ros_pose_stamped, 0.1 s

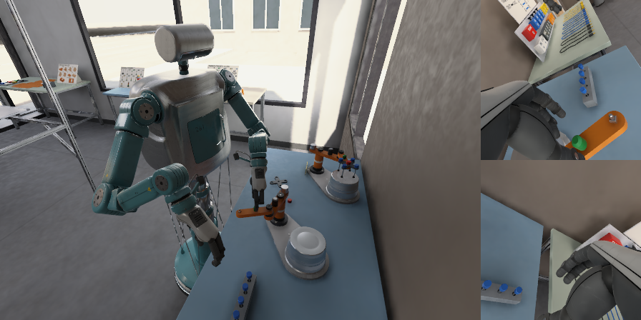R 450 -395 314, 0 0 -100, 98 -20 0, 59, tips 15 10 124, 21 84 125, 4 84 126. L 411 -80 234, -4 -5 -100, -67 74 -1, 41, tips 15 -12 127, 19 -84 128, 5 -51 110. Base. Camera 761 -677 852, -49 70 -53, 83 56 -3
right_pose: {position: {x: 0.4500, y: -0.3946, z: 0.3143}, orientation: {x: 0.776, y: 0.631, z: 0.001, w: 0.001}}
right_gripper: {position: 0.0590}
right_thumb: {thumb_x: 0.0148, thumb_y: 0.0096, thumb_z: 0.1243}
right_index: {index_x: 0.0209, index_y: 0.0835, index_z: 0.1252}
right_middle: {middle_x: 0.0036, middle_y: 0.0838, middle_z: 0.1256}
left_pose: {position: {x: 0.4106, y: -0.0798, z: 0.2337}, orientation: {x: 0.359, y: -0.933, z: 0.018, w: 0.029}}
left_gripper: {position: 0.0410}
left_thumb: {thumb_x: 0.0146, thumb_y: -0.0118, thumb_z: 0.1265}
left_index: {index_x: 0.0195, index_y: -0.0843, index_z: 0.1276}
left_middle: {middle_x: 0.0047, middle_y: -0.0513, middle_z: 0.1101}
base: {forward: 0.0000, left: 0.0000, turn_left: 0.000}

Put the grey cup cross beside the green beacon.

right_pose: {position: {x: 0.4499, y: -0.3945, z: 0.3140}, orientation: {x: 0.776, y: 0.631, z: 0.001, w: 0.001}}
right_gripper: {position: 0.0591}
right_thumb: {thumb_x: 0.0148, thumb_y: 0.0090, thumb_z: 0.1243}
right_index: {index_x: 0.0209, index_y: 0.0832, index_z: 0.1251}
right_middle: {middle_x: 0.0036, middle_y: 0.0839, middle_z: 0.1256}
left_pose: {position: {x: 0.4105, y: -0.0797, z: 0.2335}, orientation: {x: 0.359, y: -0.933, z: 0.018, w: 0.029}}
left_gripper: {position: 0.0711}
left_thumb: {thumb_x: 0.0156, thumb_y: 0.0122, thumb_z: 0.1225}
left_index: {index_x: 0.0155, index_y: -0.1052, index_z: 0.1237}
left_middle: {middle_x: 0.0057, middle_y: -0.0452, middle_z: 0.0781}
base: {forward: -0.0002, left: 0.0000, turn_left: 0.000}
